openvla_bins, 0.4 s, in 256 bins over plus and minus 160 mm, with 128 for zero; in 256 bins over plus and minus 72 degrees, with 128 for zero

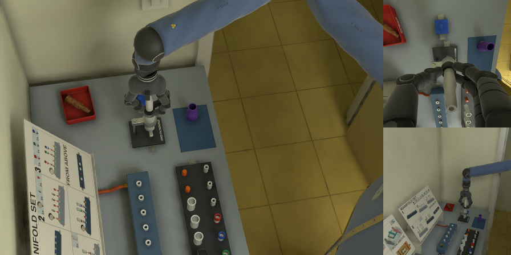R -136 -63 1853, -5 48 88, 100 -2 7, 21, tips 0 -21 176, 15 22 177, -15 24 177. Base. Camera 2558, 5 -49 -87

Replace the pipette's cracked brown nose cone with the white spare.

129 126 129 124 165 194 10 128 128 128 128 128 128 128 128 128 128 128 128
